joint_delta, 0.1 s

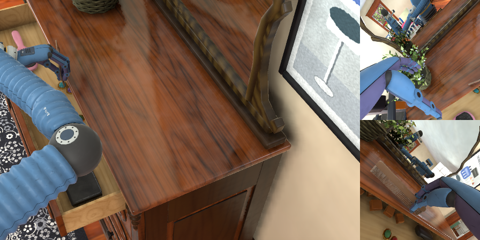R joints 108 -12 -95 97 -145 115 -74, 628 329 37, 52 -16 -84, 83 -12 54, 2, tips 15 27 144, 23 44 142, 6 45 140, -10 46 137. L joints 79 61 -20 101 68 -108 20, 677 565 251, 0 0 -100, -100 0 0, 116, tips 15 27 139, 23 -111 142, 6 -111 142, -11 -112 137. Torso joints 222. Camera 440 -726 1058, 32 56 -77, 89 -46 4

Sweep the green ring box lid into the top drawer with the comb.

R504500504500504501498498t501516499i497488494m500496498r500497498
